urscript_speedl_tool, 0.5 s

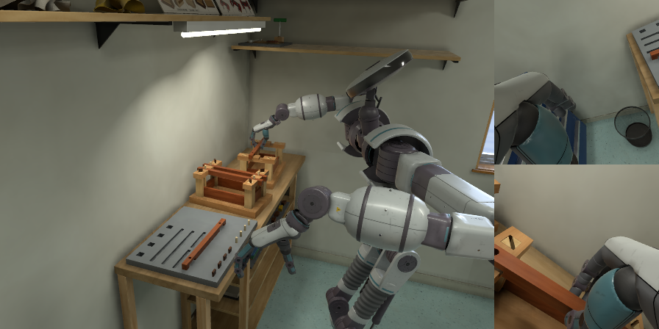R 88 727 2159, -6 100 5, -96 -7 26, 16, tips 21 40 153, 30 76 154, 5 76 154. L 69 654 863, 0 100 0, 100 0 2, 119, tips 22 14 152, 30 -130 154, 6 -130 154. Base. Camera 920, 1 37 93, 100 -2 0

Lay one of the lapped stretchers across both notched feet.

speedl(in_tool([0.002, 0.002, 0.004, 0.09, 0.01, 0.00]), a=5) # right
rq_move(253) # right
set_thumb([0.000, 0.000, 0.000]) # right
set_index([0.000, 0.000, 0.000]) # right
set_middle([0.000, 0.000, 0.000]) # right
speedl(in_tool([0.000, 0.000, 0.000, 0.00, 0.00, 0.00]), a=5) # left
rq_move(0) # left
set_thumb([0.000, 0.000, 0.000]) # left
set_index([0.000, 0.000, 0.000]) # left
set_middle([0.000, 0.000, 0.000]) # left
set_base([0.000, 0.000, 0.000])
